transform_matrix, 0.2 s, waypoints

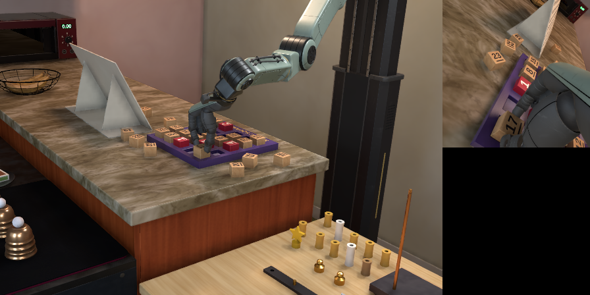R 719 73 61, 0 -1 -100, -1 -100 1, 18, tips 20 31 149, 20 82 150, 8 53 78, -13 51 70. Base. Camera 1623 1278 585, -59 -73 -33, -78 62 4
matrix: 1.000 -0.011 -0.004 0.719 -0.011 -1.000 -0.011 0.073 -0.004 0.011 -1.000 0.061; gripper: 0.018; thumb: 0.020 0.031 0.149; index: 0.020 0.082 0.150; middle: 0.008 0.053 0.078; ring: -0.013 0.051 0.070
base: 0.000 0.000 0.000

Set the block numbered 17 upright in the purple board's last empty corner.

matrix: 1.000 -0.011 -0.010 0.718 -0.011 -1.000 -0.017 0.073 -0.010 0.018 -1.000 0.060; gripper: 0.002; thumb: 0.020 0.037 0.148; index: 0.020 0.075 0.149
